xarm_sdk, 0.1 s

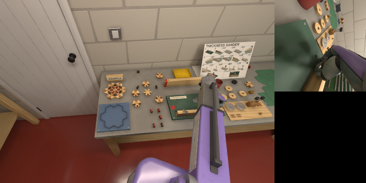R 635 -168 46, -50 -13 -85, 41 -91 -10, 0, tips 15 34 121, 16 61 122, 7 34 81, -9 30 74, -17 31 64. Base. Camera 26 196 831, 57 20 -80, 33 -94 0
arm.set_servo_cartesian([635.2, -167.8, 46.5, -173.3, 30.7, 27.5])
arm.set_gripper_position(0)
arm.move_thumb(15.0, 34.0, 120.9)
arm.move_index(16.1, 61.2, 122.0)
arm.move_middle(6.8, 33.7, 81.5)
arm.move_ring(-8.6, 30.3, 73.8)
arm.move_little(-16.6, 31.2, 64.5)
base.move(0.0, 0.0, 0.0)

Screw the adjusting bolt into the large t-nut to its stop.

arm.set_servo_cartesian([634.1, -164.2, 45.5, -205.9, 25.5, 12.9])
arm.move_thumb(17.0, 45.8, 116.9)
arm.move_index(18.1, 49.2, 119.1)
arm.move_middle(6.8, 32.7, 77.5)
arm.move_ring(-8.7, 29.3, 69.8)
arm.move_little(-15.7, 30.2, 60.5)
base.move(-0.1, -0.1, 0.0)
